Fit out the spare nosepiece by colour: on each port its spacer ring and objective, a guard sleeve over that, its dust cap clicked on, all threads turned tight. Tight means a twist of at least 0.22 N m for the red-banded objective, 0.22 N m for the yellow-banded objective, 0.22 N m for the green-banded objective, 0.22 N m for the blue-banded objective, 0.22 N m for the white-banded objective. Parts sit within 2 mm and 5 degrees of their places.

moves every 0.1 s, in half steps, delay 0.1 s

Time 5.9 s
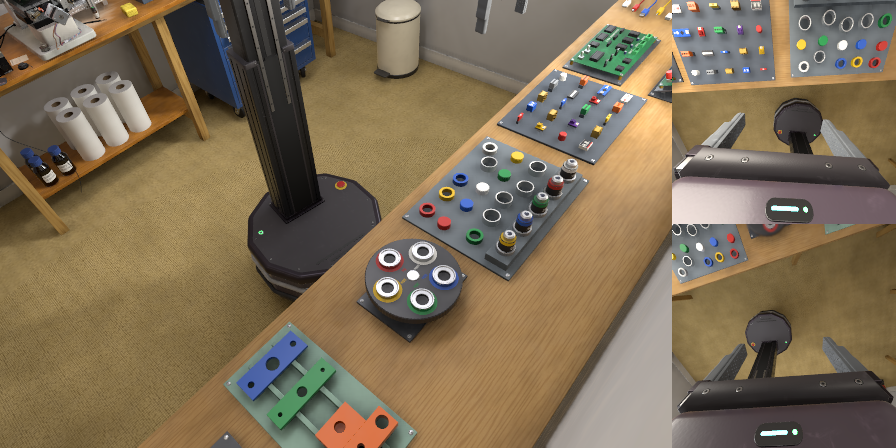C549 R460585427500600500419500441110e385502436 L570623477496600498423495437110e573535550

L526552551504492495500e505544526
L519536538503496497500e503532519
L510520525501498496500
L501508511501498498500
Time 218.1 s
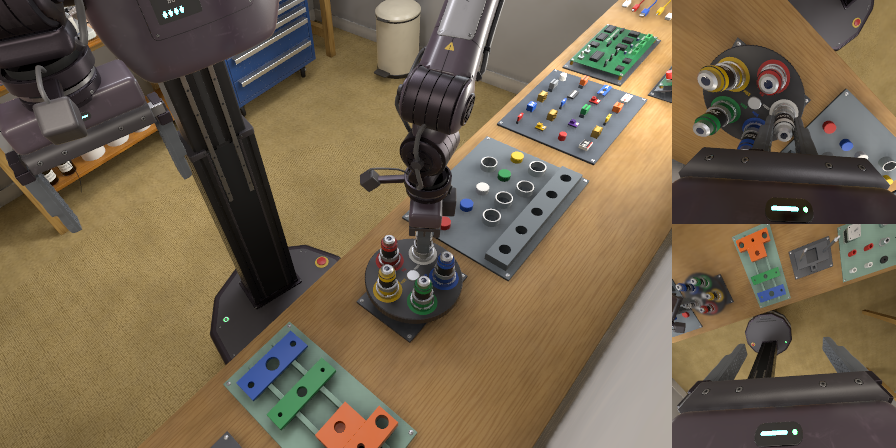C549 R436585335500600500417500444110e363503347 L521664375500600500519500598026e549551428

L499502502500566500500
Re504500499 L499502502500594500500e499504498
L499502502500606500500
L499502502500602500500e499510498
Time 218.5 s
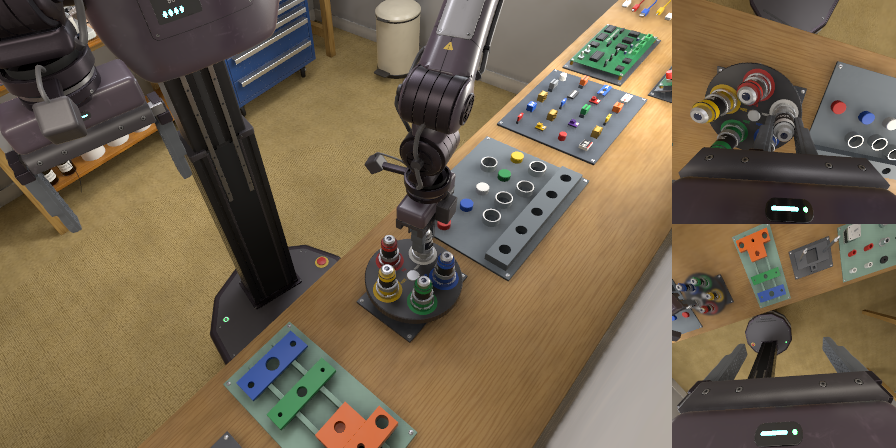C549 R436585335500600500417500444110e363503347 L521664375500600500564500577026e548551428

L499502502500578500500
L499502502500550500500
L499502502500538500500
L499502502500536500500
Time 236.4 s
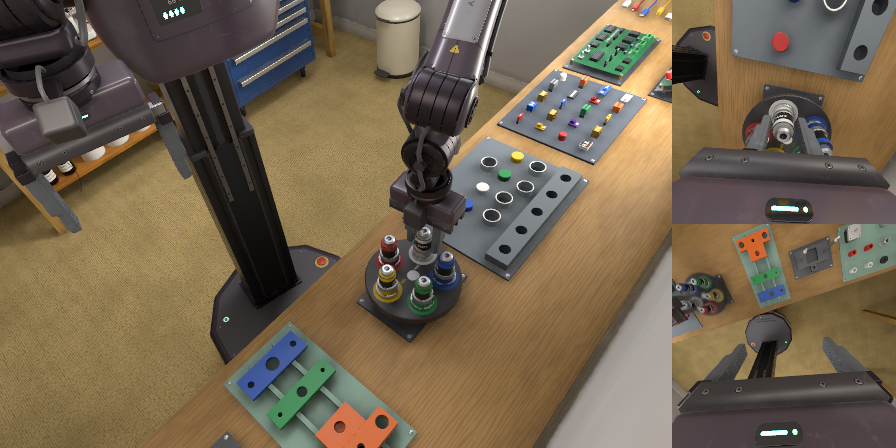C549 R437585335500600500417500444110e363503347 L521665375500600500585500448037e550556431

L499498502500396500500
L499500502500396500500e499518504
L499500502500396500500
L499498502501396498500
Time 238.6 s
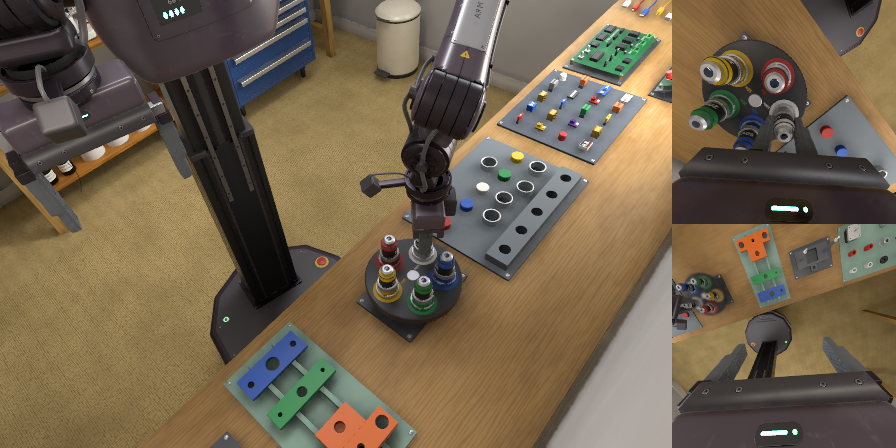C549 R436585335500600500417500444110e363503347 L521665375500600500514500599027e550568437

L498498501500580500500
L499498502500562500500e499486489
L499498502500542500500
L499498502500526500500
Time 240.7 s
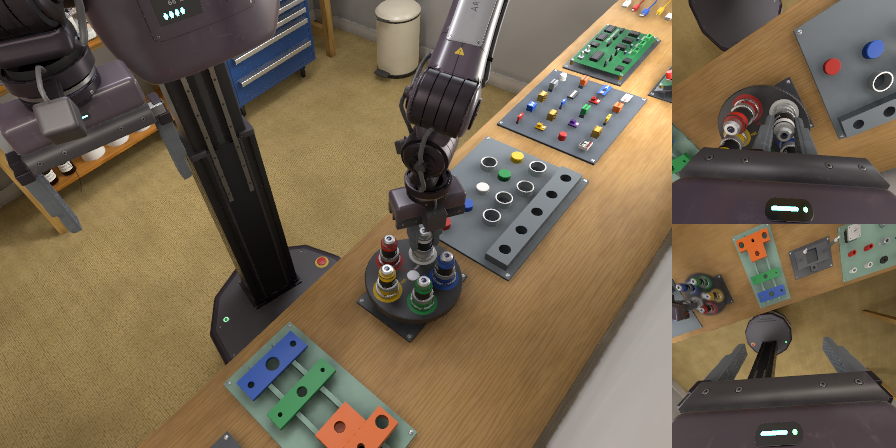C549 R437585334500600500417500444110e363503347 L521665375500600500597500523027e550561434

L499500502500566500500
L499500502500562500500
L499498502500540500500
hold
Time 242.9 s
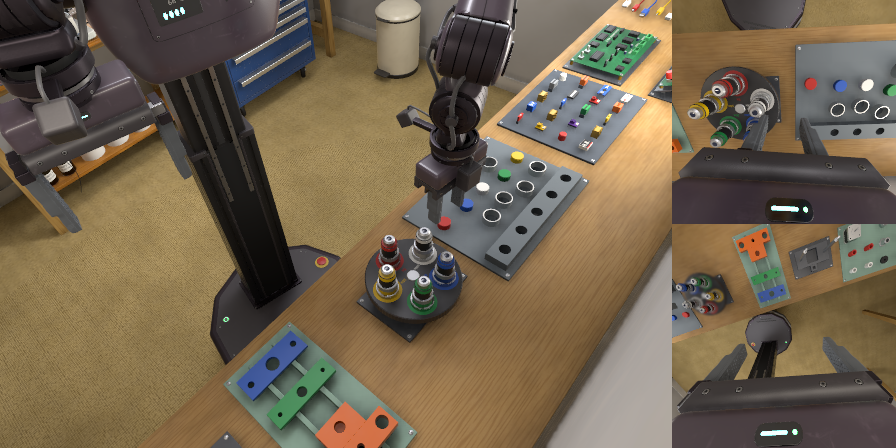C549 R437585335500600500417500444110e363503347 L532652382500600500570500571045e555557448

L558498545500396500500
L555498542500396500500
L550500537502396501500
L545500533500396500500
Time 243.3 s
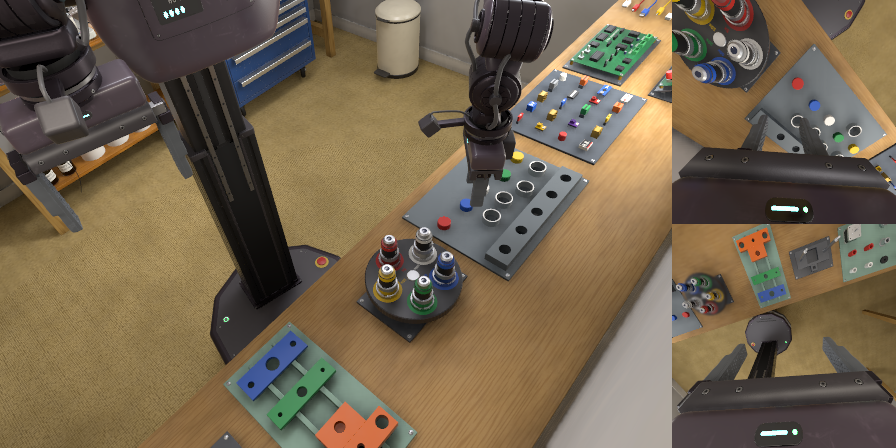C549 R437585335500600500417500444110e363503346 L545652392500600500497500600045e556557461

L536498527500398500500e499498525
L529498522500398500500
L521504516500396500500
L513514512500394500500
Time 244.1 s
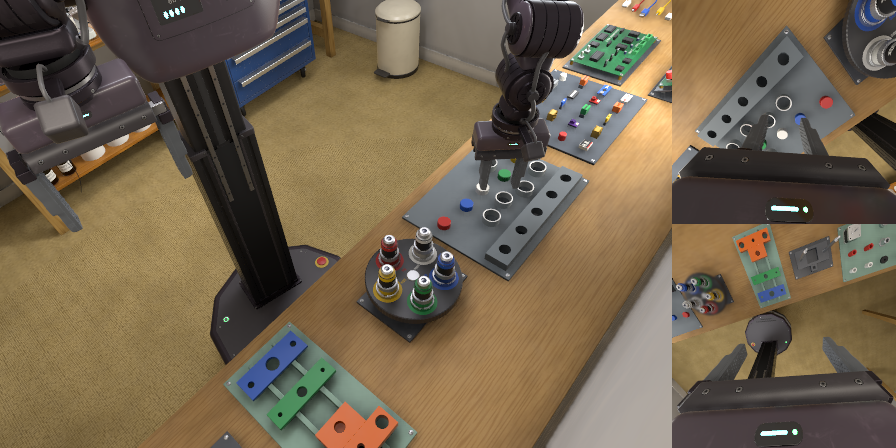C549 R437585335500600500417500444110e363503347 L557660400499600500400499493045e555562468

L498556499500444500500
L498542501501470498500
L497524503499488498500
L497510503
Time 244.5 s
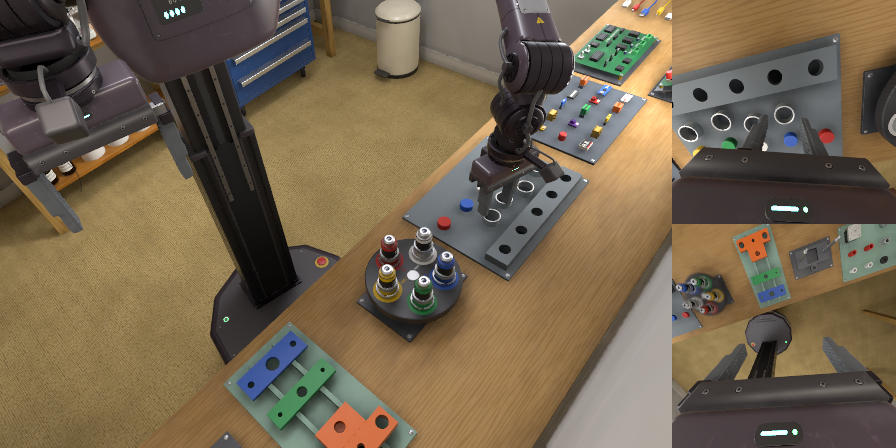C549 R437585335500600500417500444110e363503346 L557674400500600500414500450045e554568464

L498502501
L498500499500500500500
hold
hold
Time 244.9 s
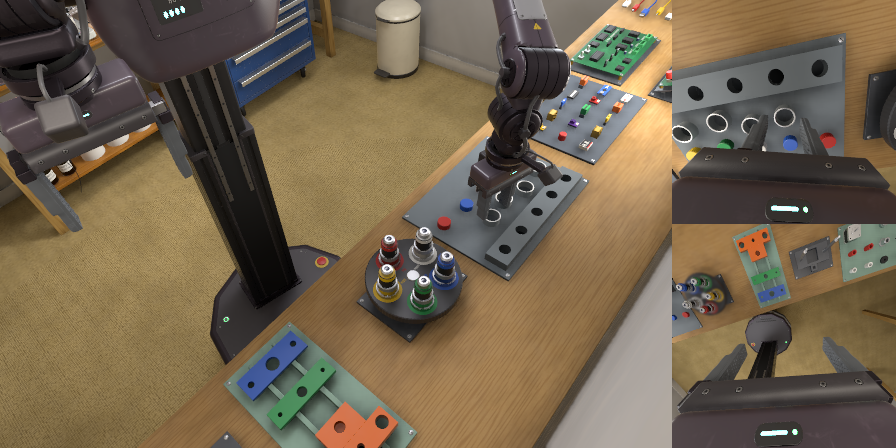C549 R437585335500600500417500444110e363503347 L557675400500600500414500449045e554568464

hold
hold
L498496501
L496496501
hold
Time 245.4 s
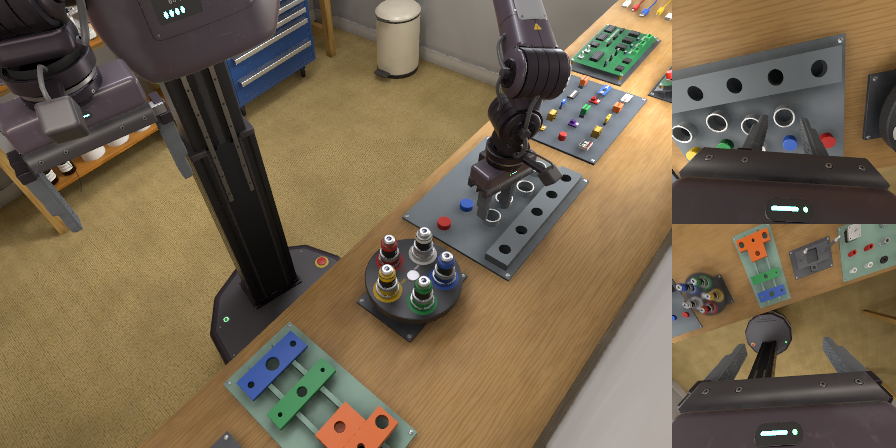C549 R437585335500600500417500444110e363503346 L557675400500600500414500449045e554568464

hold
hold
L498518501
L499534502
L499530502
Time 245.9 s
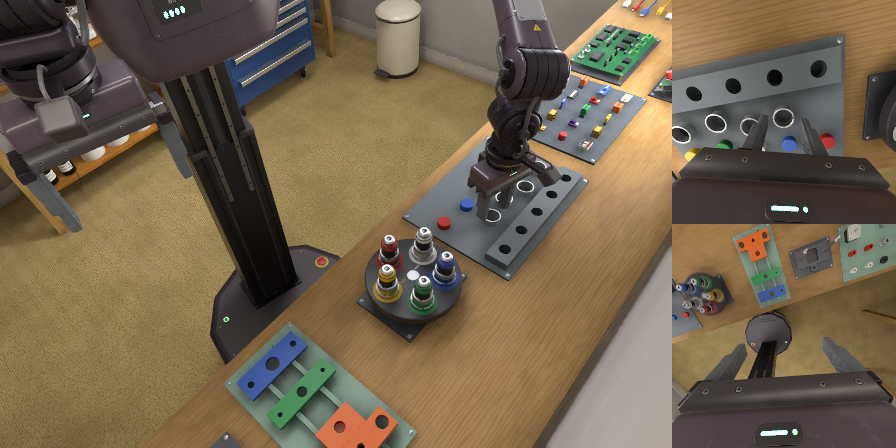C549 R437585335500600500417500444110e363503346 L557677400500600500414500449045e554569464

L498518499
L498510501
hold
hold
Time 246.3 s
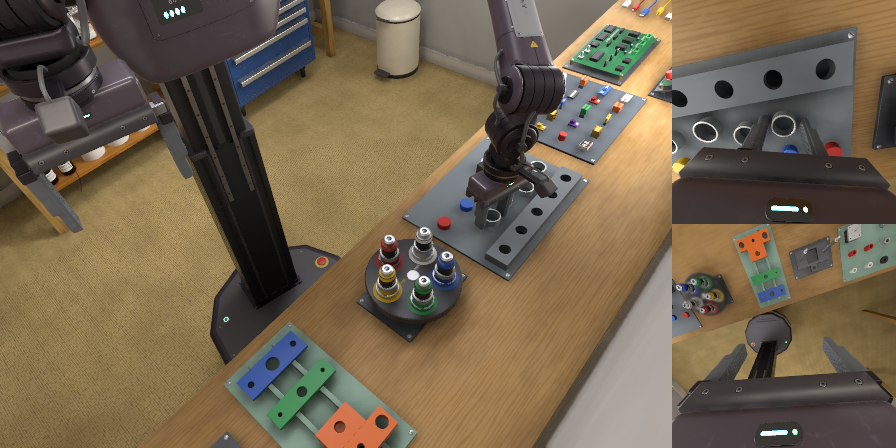C549 R437585335500600500417500444110e363503346 L557682400500600500414500449045e553571462

L498496501500500500460
L498498501500500500460
L498498501500500500460
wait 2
L500498500500500500462
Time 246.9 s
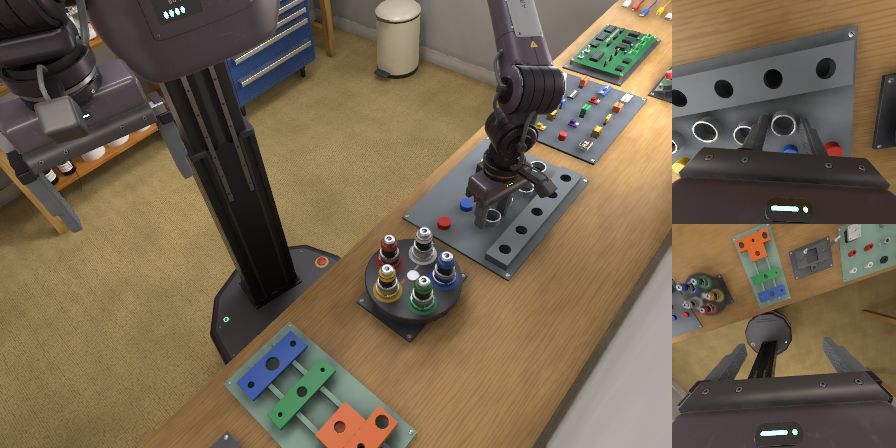C549 R437585335500600500417500444110e363503347 L557682400500600500414500449038e553571462

hold
hold
L498498501
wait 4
L498488501
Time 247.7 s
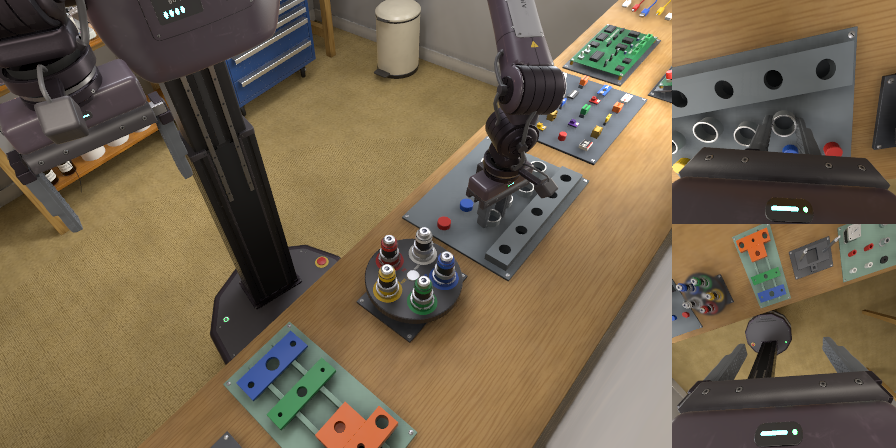C549 R437585335500600500417500444110e363503346 L557682400500600500414500449032e553571462

L496472501
L485444494
L472420488
L456412480e507470496
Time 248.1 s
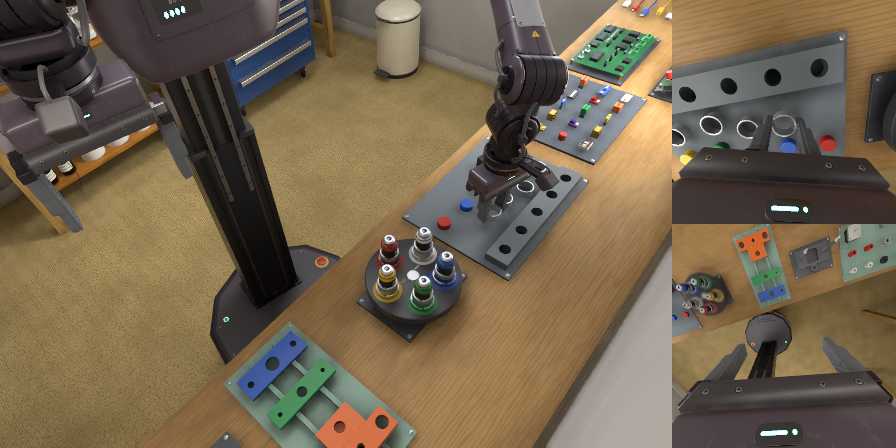C549 R437585335500600500417500444110e363503347 L556676399500600500414500449032e554569464

L440416471
L430424462
L420438457e503480451
L413458455e501468430
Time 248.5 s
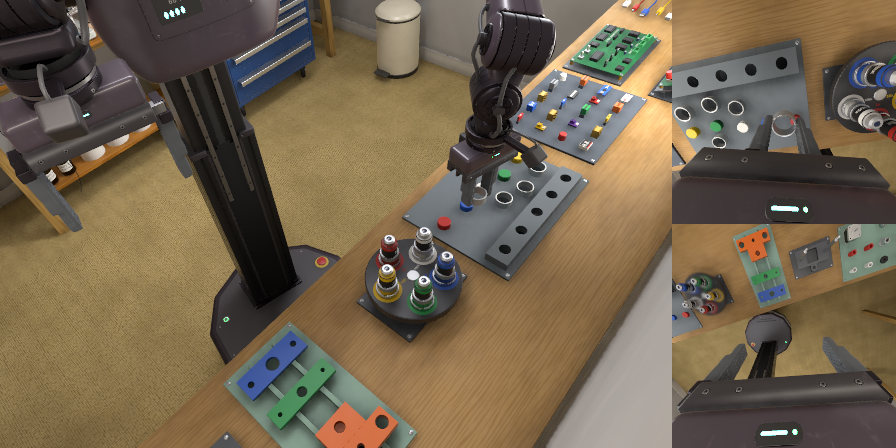C549 R437585335500600500417500444110e363503347 L544657393500600500414500449032e555564461

L409478454e495474420
L409490454e488484416
L413496455e481496418
L420498459e477494423
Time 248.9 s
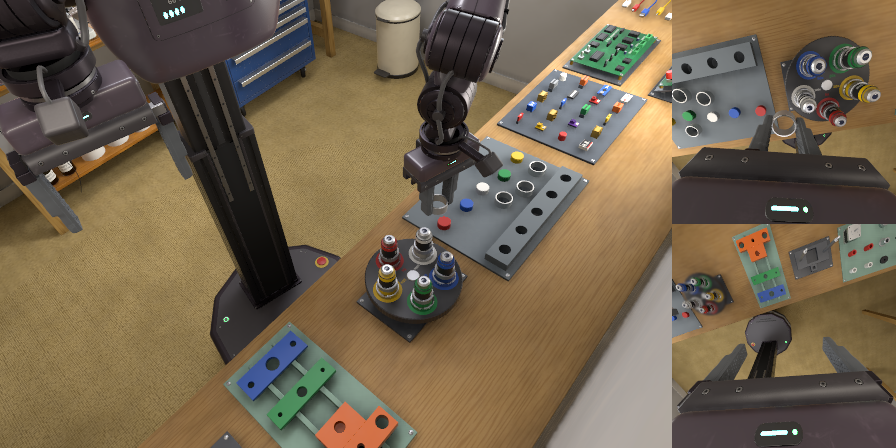C549 R437585334500600500417500444110e363503347 L524651382500600500414500449032e554559445

L430500466e477488432
L447500473
L462498481
L476500489
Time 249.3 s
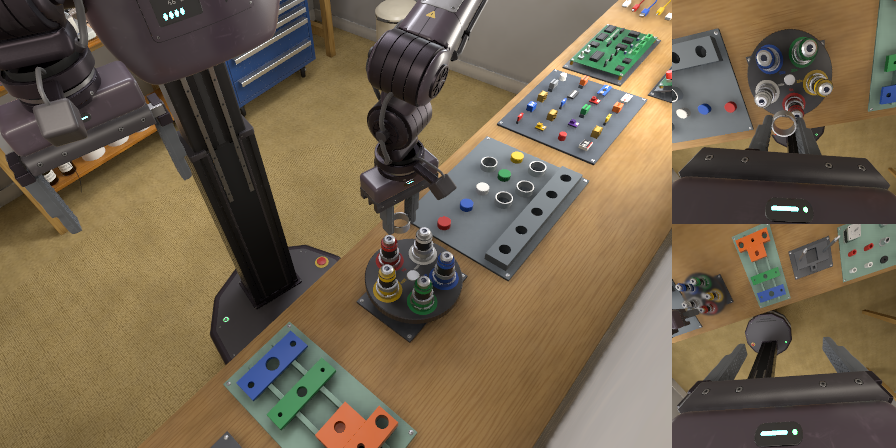C549 R436585334500600500417500445110e363503347 L509651374500600500414500449032e549557430

L486506496
L494516500
L498528501
L499526502
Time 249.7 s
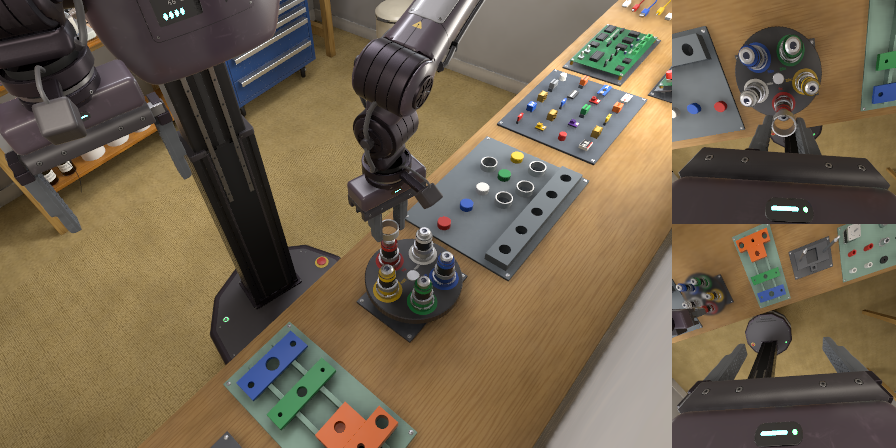C549 R436585334500600500417500444110e363503347 L505653372500600500414500449032e547559427

L499516502498500499500
hold
hold
hold
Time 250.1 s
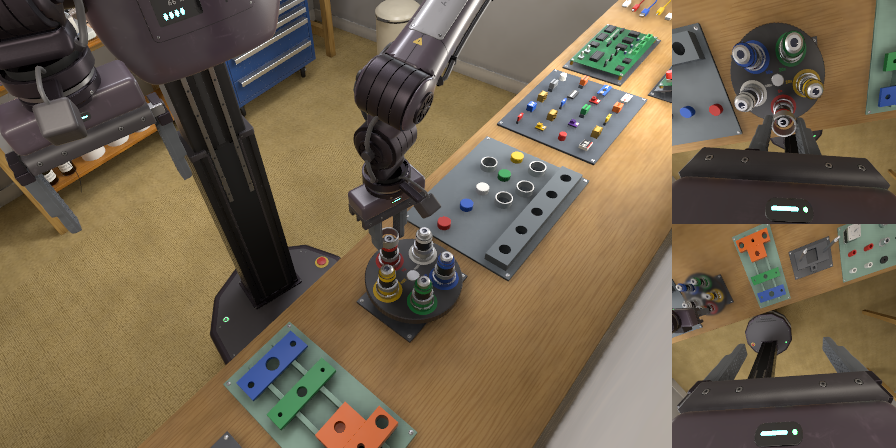C549 R436585334500600500417500444110e363503347 L505657372500600500414500449032e547561427

hold
hold
L501500502
hold
hold
L499498502
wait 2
L499502502
L499506504
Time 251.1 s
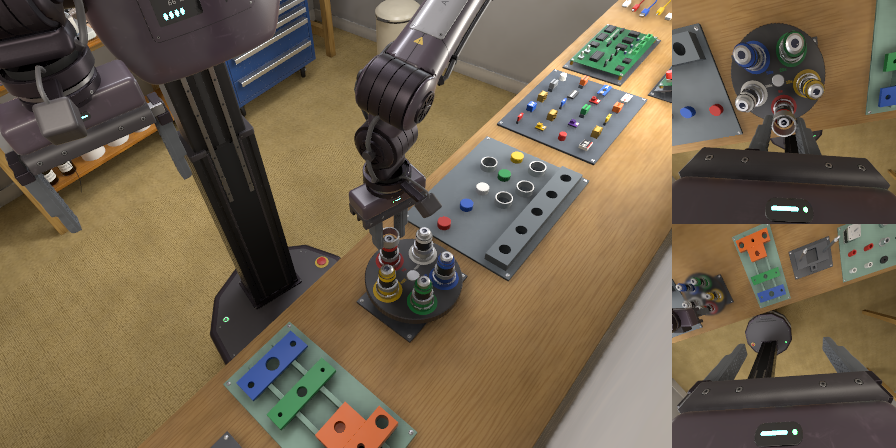C549 R436585334500600500417500444110e363503347 L505657372500600500414500449032e547561427

L499508504
L499506502
L499504502
L499504504
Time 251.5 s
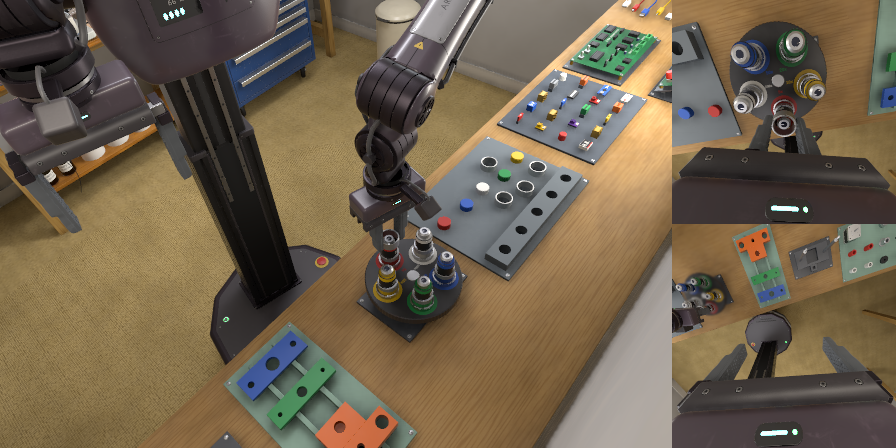C549 R436585334500600500417500444110e363503347 L505659372500600500414500449032e547562427

hold
hold
hold
L499508502
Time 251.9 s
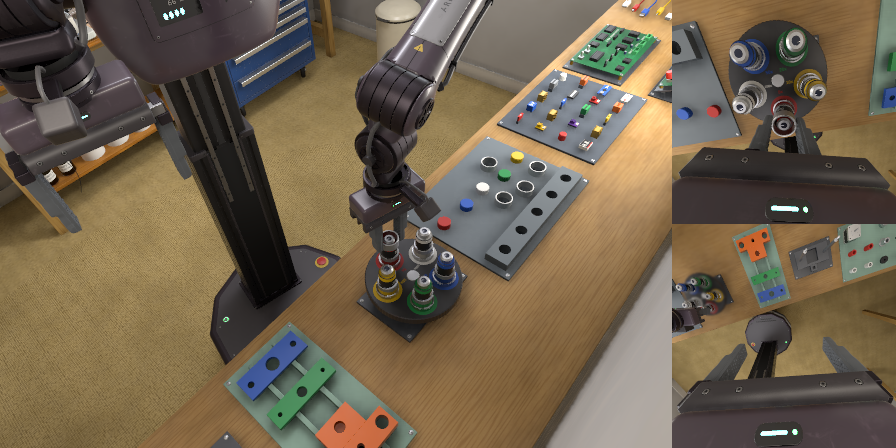C549 R436585334500600500417500444110e363503347 L505659372500600500414500449032e547562427

L499516502
L499518502
L499518502
L499516502
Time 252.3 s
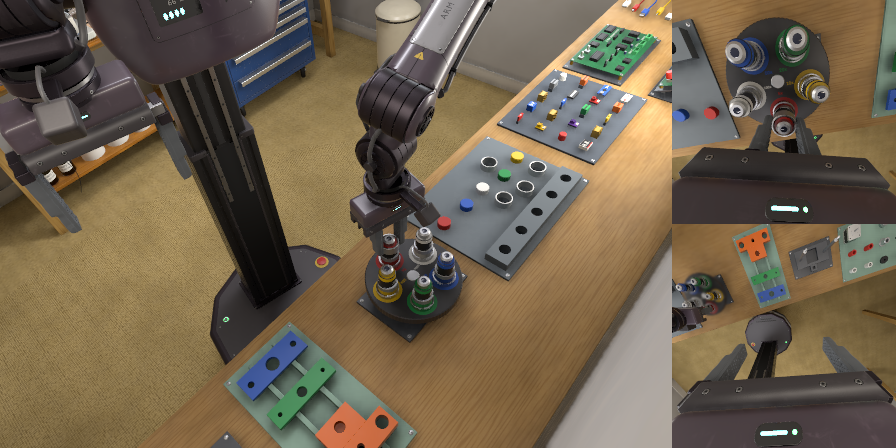C549 R436585334500600500417500444110e363503347 L505662372500600500414500449032e546564426

L499512502
hold
L499502502
hold
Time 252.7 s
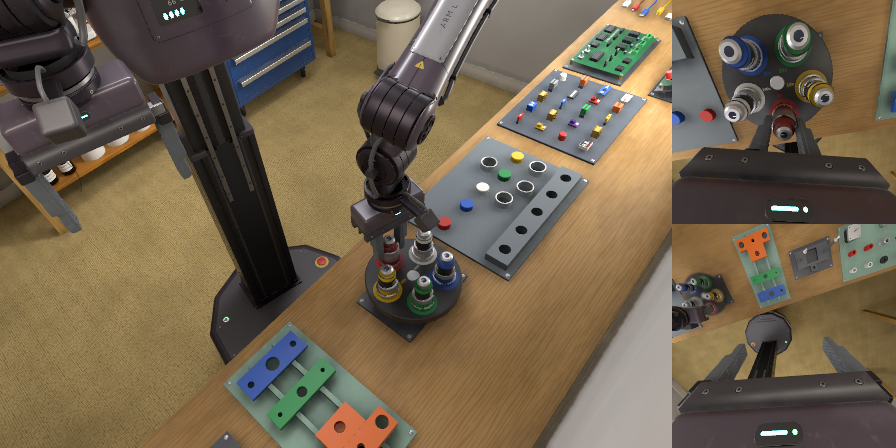C549 R436585335500600500417500444110e363503347 L505665372500600500414500449032e546565426

hold
L499500502
hold
hold
hold
L499498502
hold
hold
hold
L499498502500500500511
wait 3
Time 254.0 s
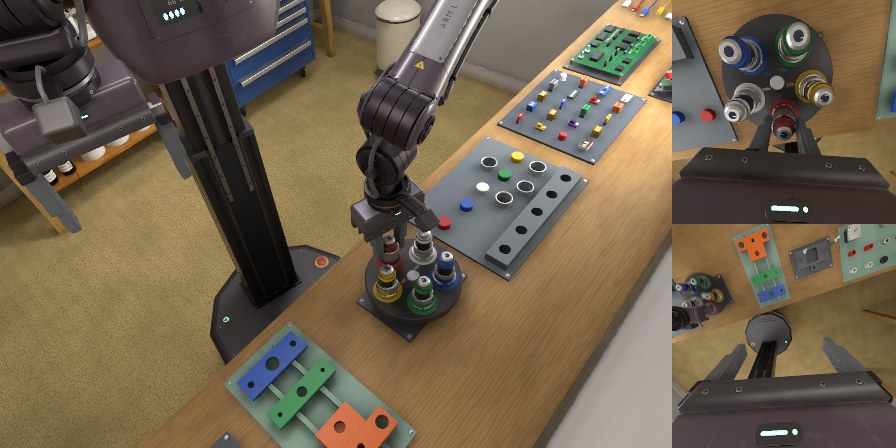C549 R436585334500600500417500444110e363503347 L505665372500600500414500449032e546565426

hold
hold
hold
L499488504
L499474504
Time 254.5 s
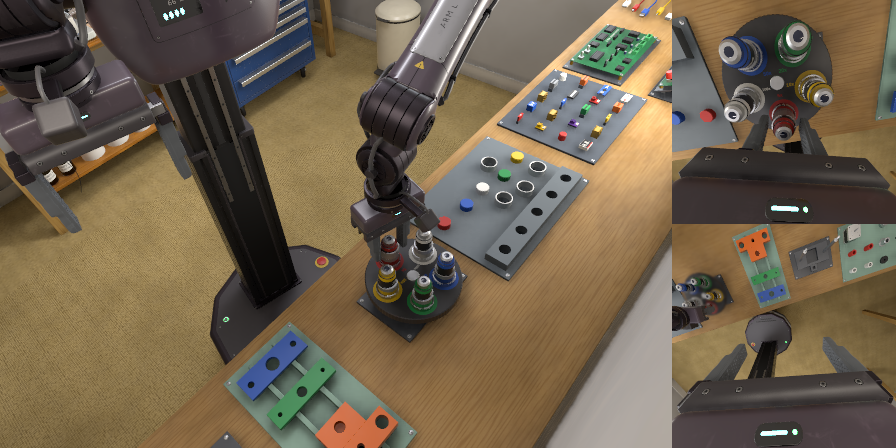C549 R436585334500600500417500444110e363503347 L505665372500600500414500449043e546565426

L501454502
L503444505
L512454509
L526474519500498500500
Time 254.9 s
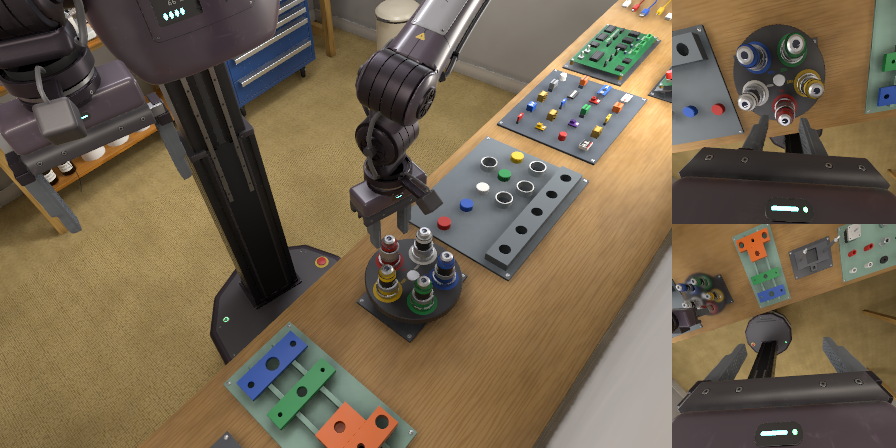C549 R436585334500600500417500444110e363503347 L506655373500600500414500449043e547561428

L545488531
L563498544500498500500e524484556
L578500555e524486571
L584498556500498500500e522488579
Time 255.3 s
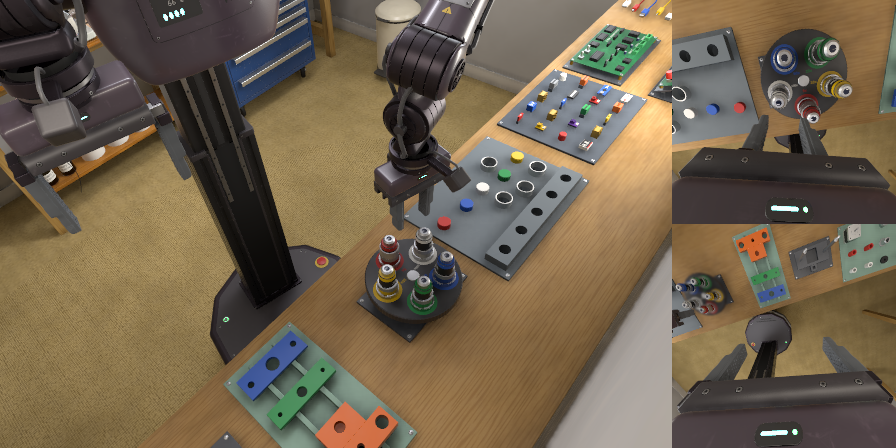C549 R436585334500600500417500444110e363503347 L518653380500600500415500447043e552558437

L586500559500496500500
L586500559
L586498559500498500500
L584498556
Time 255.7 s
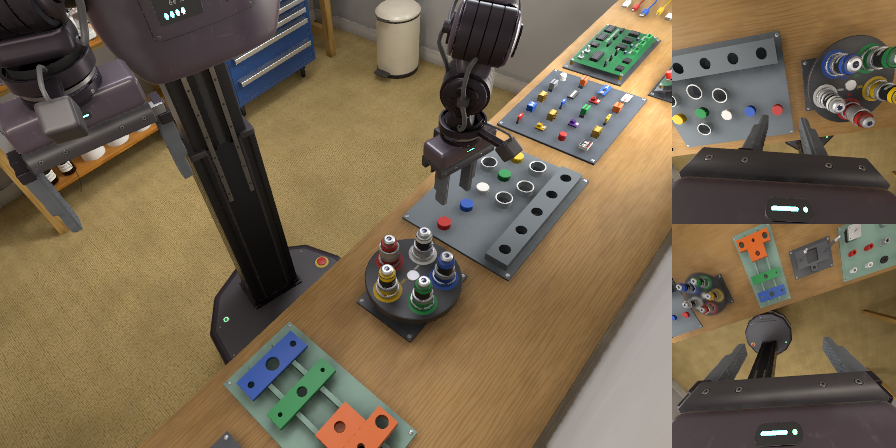C549 R437585335500600500417500444110e363503347 L537653393500600499416499446043e556556457

L581500553500498500500
L577500550501496498500
L566504545
L556514538500498500500e497498518
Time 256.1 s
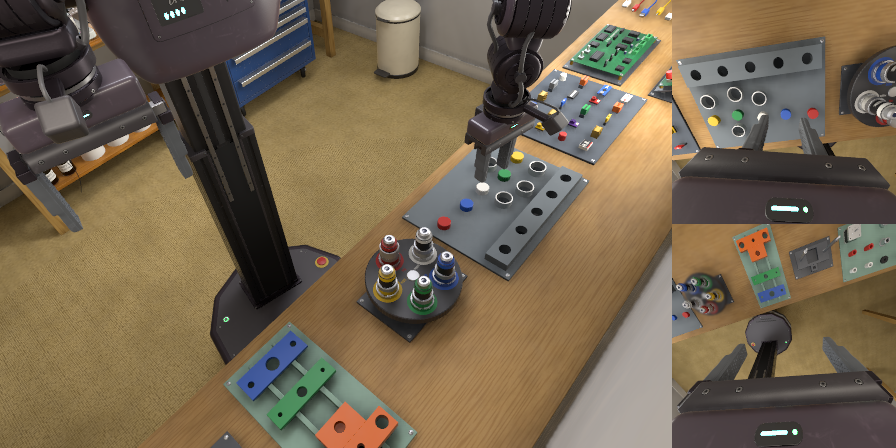C549 R437585335500600500417500444110e363503347 L556653404500600499417500444043e555555472

L543536531e499504502
L531556523500498500500e501514490
L517568515501496498500e502522478
L509566506e502522476
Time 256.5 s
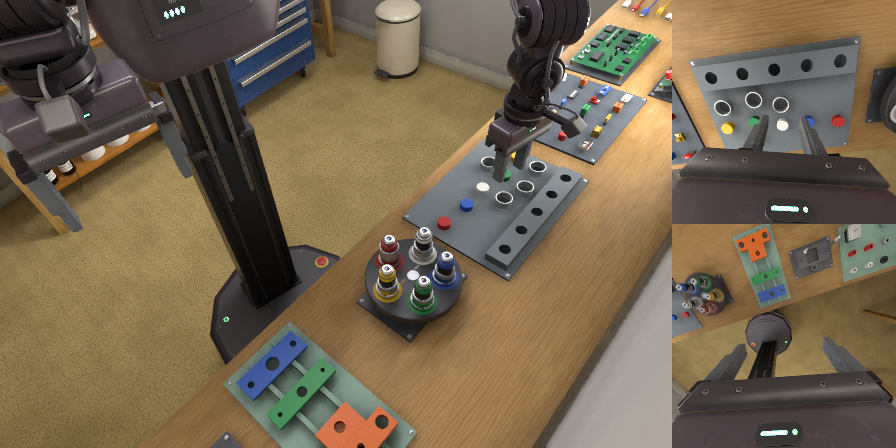C549 R437585335500600500417500444110e363503346 L565663410499600500418499443043e555556475

L501556502e502518478
L498540501
L496522501
L497508503
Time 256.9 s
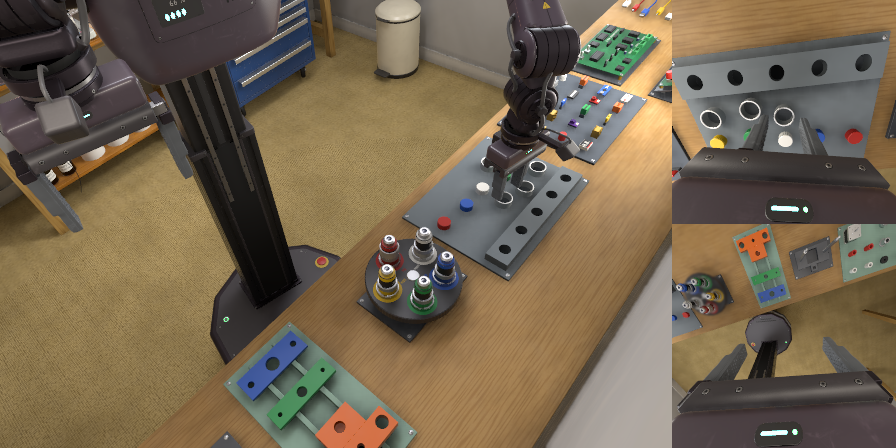C549 R437585335500600500417500445110e363503347 L566675411500600500419500442043e555560470

L498500499
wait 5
L496498501
hold
hold
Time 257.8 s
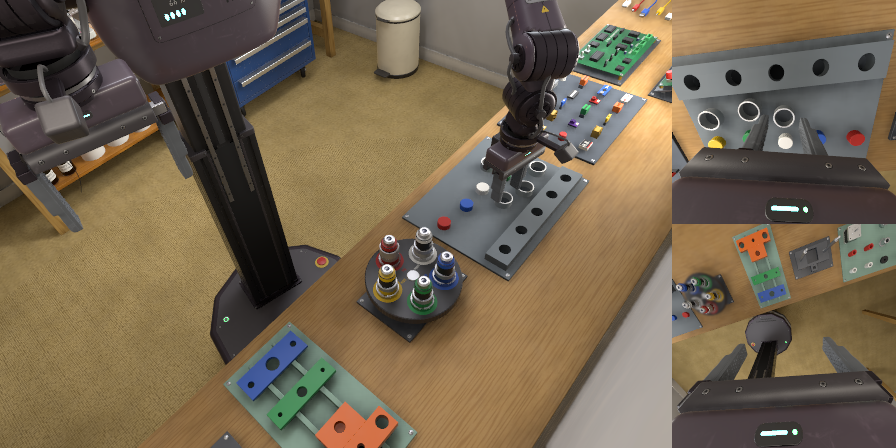C549 R437585335500600500417500444110e363503347 L565675411500600500419500442043e555560470

L498500501
L498516501
L498532501
L498530501
L498518499
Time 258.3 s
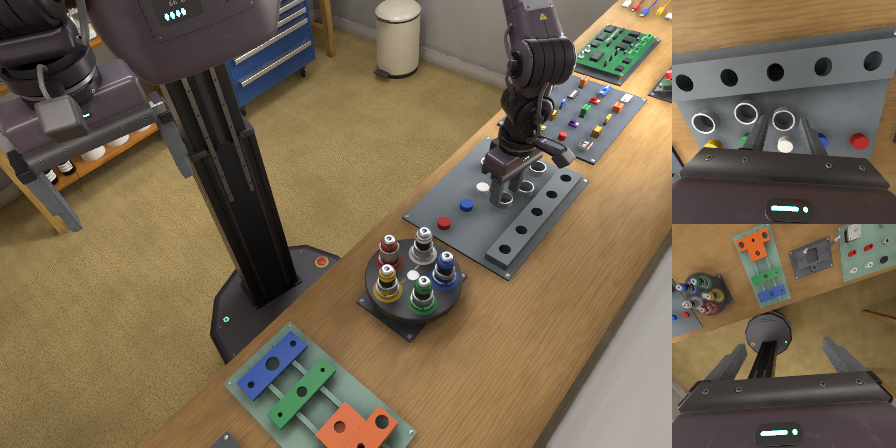C549 R437585335500600500417500444110e363503347 L565679411500600500419500442043e555562468

L498508501
L498500501
hold
L498498501500500500460
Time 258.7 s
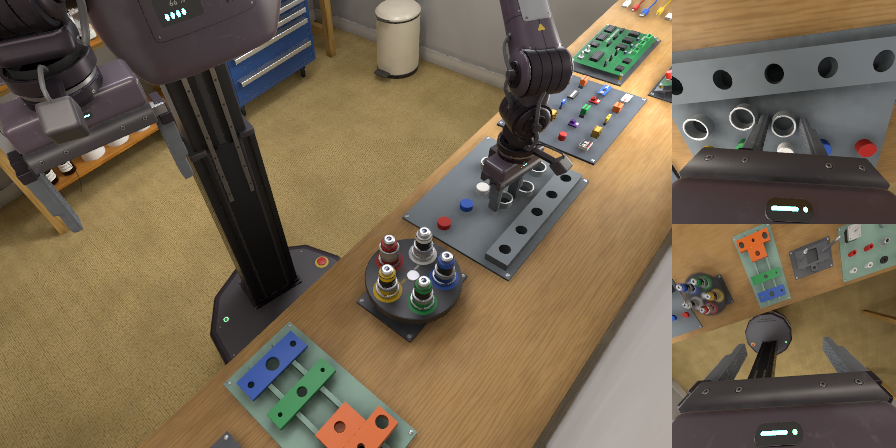C549 R437585335500600500417500444110e363503347 L565682411500600500419500442043e555563467

L498498499500500500460
L498498499500500500460
hold
hold
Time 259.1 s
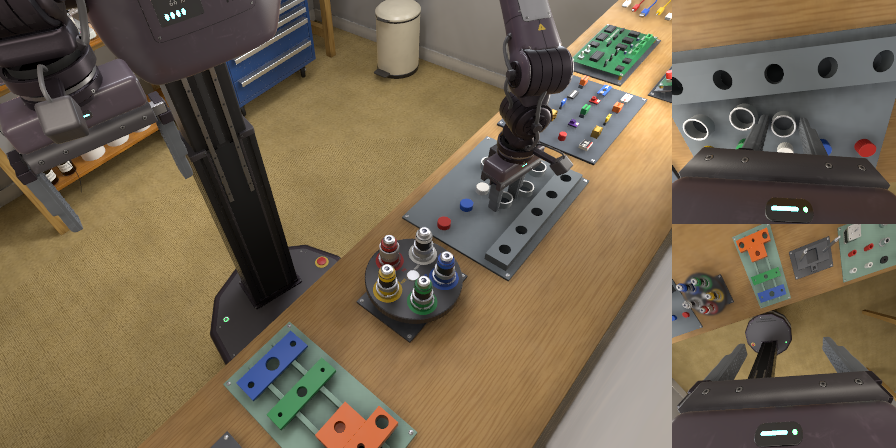C549 R437585335500600500417500444110e363503347 L565682411500600500419500442043e555563467

L498498501500500500463
hold
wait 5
L498488501
L496472499
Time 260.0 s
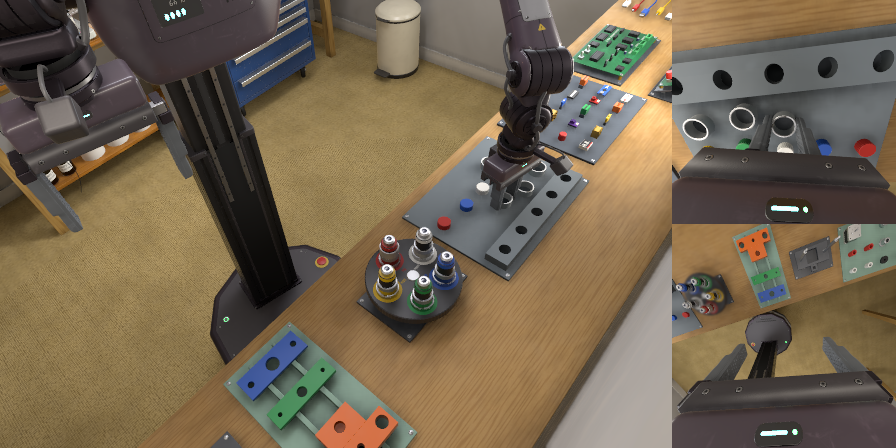C549 R437585335500600500417500444110e363503347 L565682411500600500419500442032e555563467

L488444491
L476420483
L460412470
L449414459e504472485
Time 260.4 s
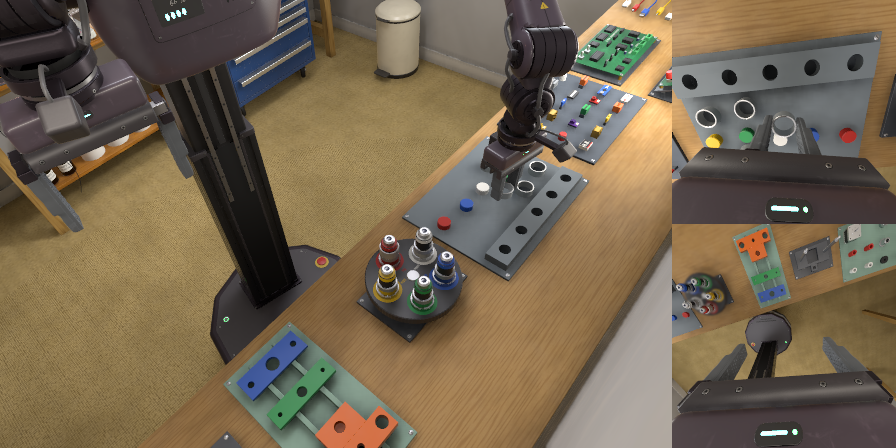C549 R437585335500600500417500444110e363503347 L563671409500600499419500442032e555560471

L439424450
L433438442
L426460436
L421476433
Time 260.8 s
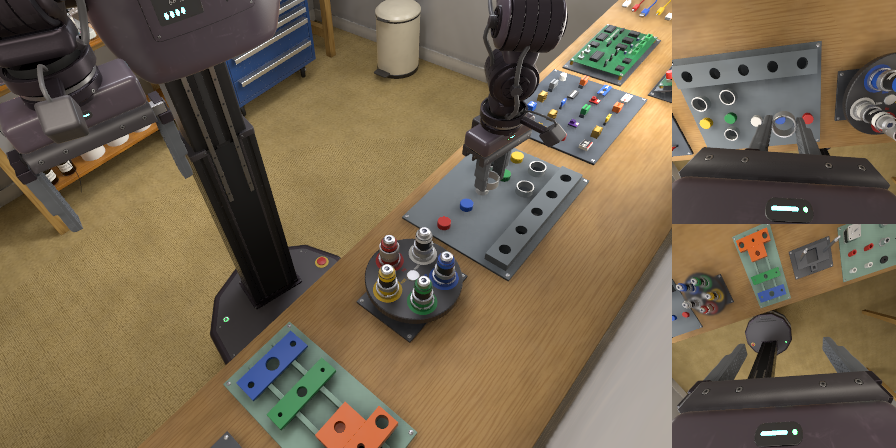C549 R437585335500600500417500444110e363503347 L550654398500600500419500442032e556555465

L419490434
L419496432e487504409
L419498432e482502408
L419498432
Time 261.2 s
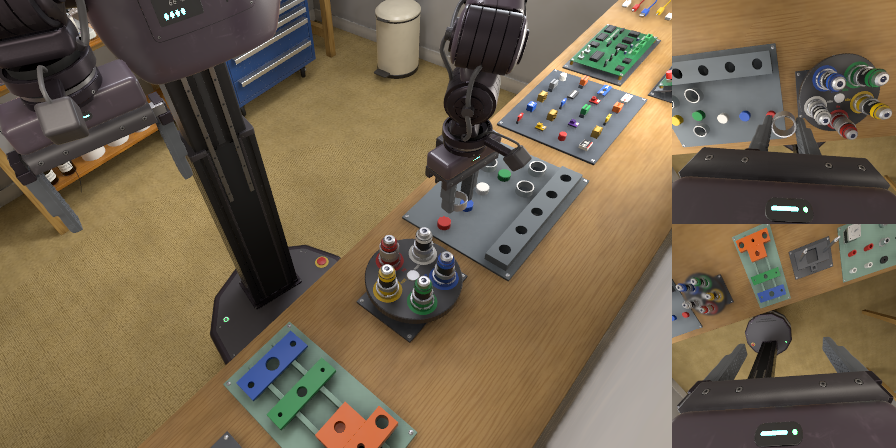C549 R437585335500600500417500444110e363503347 L533651382500600500419500442032e555556448

L422500435
L426498438
L432498444
L442500453
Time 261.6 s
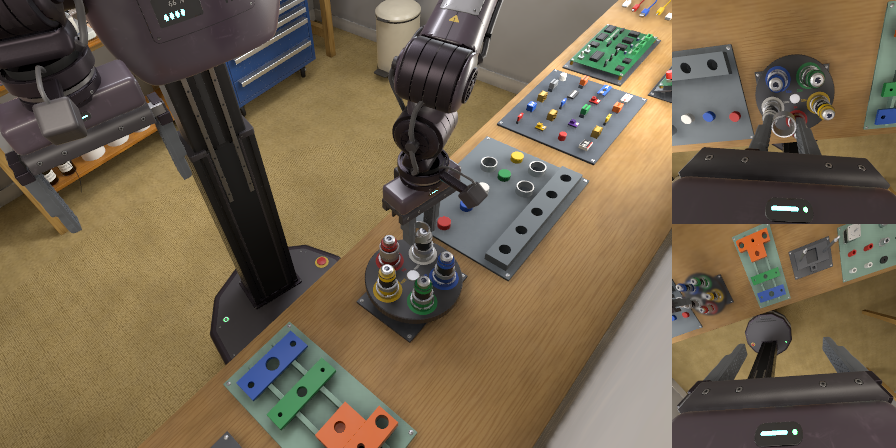C549 R436585334500600500417500444110e363503347 L516651367500600500419500442032e548558429

L454498463e468500450
L468498475
L479500484
L489504493
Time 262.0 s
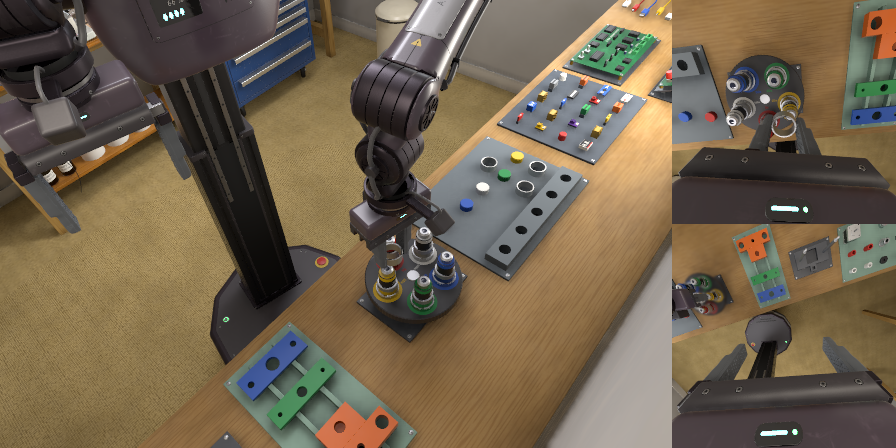C549 R436585334500600500417500444110e363503347 L505651358500600500419500442032e541559418

L496516499
L499528502
L499526502
L499516502
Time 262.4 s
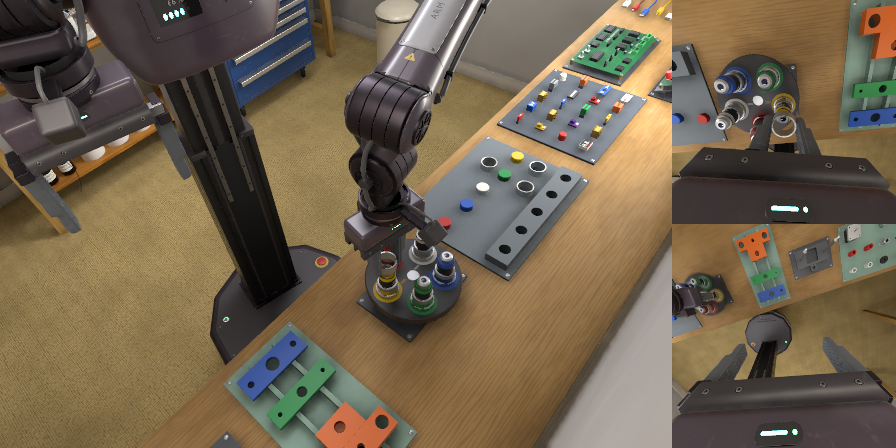C549 R436585334500600500417500444110e363503347 L503655357500600500419500442032e540561416

hold
hold
hold
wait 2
L503500505
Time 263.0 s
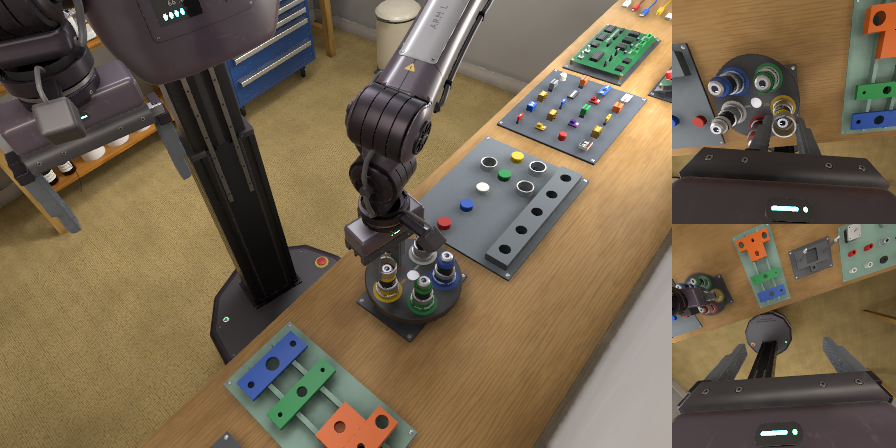C549 R436585334500600500417500444110e363503347 L503657356500600500419500442032e539562416

hold
hold
hold
L499502504
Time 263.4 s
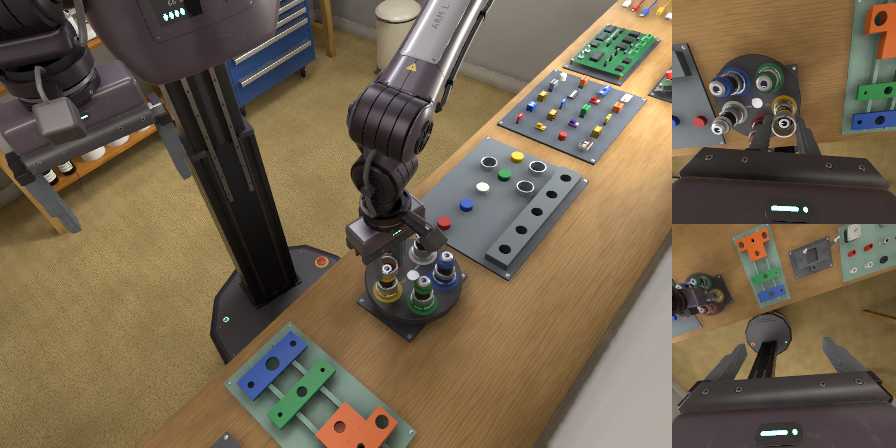C549 R436585334500600500417500444110e363503347 L504657357500600500419500442032e540562416

L499506504
L499508504
L499506502
L501504502
